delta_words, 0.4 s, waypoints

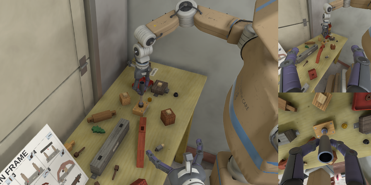R 35 898 1073, 1 100 1, 67 -1 74, 18, tips 0 -17 145, 0 18 146. L 118 646 516, -17 22 96, 97 -12 20, 126, tips 0 75 146, 0 -74 147. Base. Camera 1035, 2 65 76, 100 -3 0

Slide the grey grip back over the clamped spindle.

R left 1 down 8 tipaway 1 close 15t500529483i500456472 L right 0 tipaway 0 B500500500
